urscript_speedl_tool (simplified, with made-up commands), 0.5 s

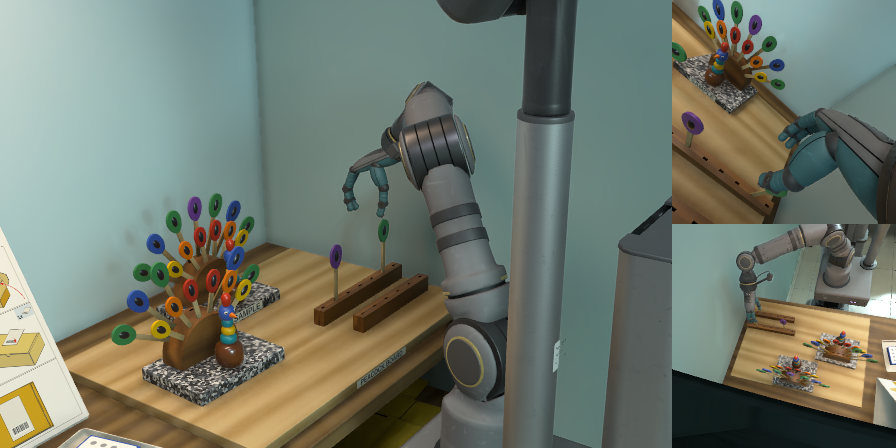R 39 537 1516, -6 100 -8, -80 0 60, 46, tips 13 10 105, 18 69 106, 3 69 105. Base. Camera 717, -1 35 94, 100 2 0

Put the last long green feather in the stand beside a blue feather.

speedl(in_tool([-0.049, -0.015, 0.002, -0.01, -0.12, -0.02]), a=5)
rq_move(109)
set_thumb([0.000, 0.000, 0.000])
set_index([0.000, 0.000, 0.000])
set_middle([0.000, 0.000, 0.000])
set_base([0.000, 0.000, 0.000])
